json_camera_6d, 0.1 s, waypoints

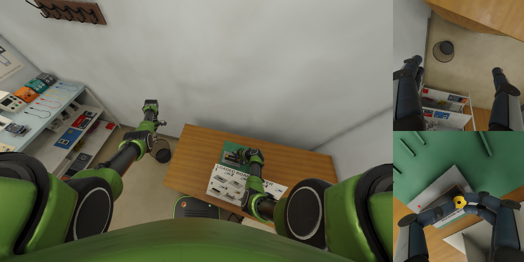R 330 229 1049, -1 52 86, 63 67 -40, 13, tips 0 -13 127, 12 17 131, -12 15 131. L -287 13 994, 0 52 85, -3 85 -52, 126, tips 0 75 145, 12 -74 147, -12 -74 147. Base. Camera 1062, 0 -52 -86
{"right": {"position": [0.330, 0.229, 1.049], "rotation": [0.776, -0.537, 0.332, 0.631, 0.667, -0.396], "gripper": 0.013, "thumb": [0.000, -0.013, 0.127], "index": [0.012, 0.017, 0.131], "middle": [-0.012, 0.015, 0.131]}, "left": {"position": [-0.287, 0.013, 0.994], "rotation": [1.000, 0.027, -0.016, -0.031, 0.854, -0.519], "gripper": 0.126, "thumb": [0.000, 0.075, 0.145], "index": [0.012, -0.074, 0.147], "middle": [-0.012, -0.074, 0.147]}, "base": [0.000, 0.000, 0.000]}

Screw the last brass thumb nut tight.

{"right": {"position": [0.330, 0.228, 1.051], "rotation": [0.855, -0.444, 0.266, 0.518, 0.737, -0.435], "gripper": 0.000, "thumb": [0.000, -0.012, 0.126], "index": [0.012, 0.014, 0.130], "middle": [-0.012, 0.012, 0.130]}, "left": {"position": [-0.287, 0.013, 0.994], "rotation": [1.000, 0.027, -0.016, -0.031, 0.855, -0.518], "gripper": 0.126, "thumb": [0.000, 0.075, 0.145], "index": [0.012, -0.074, 0.147], "middle": [-0.012, -0.074, 0.147]}, "base": [0.000, 0.000, -0.001]}
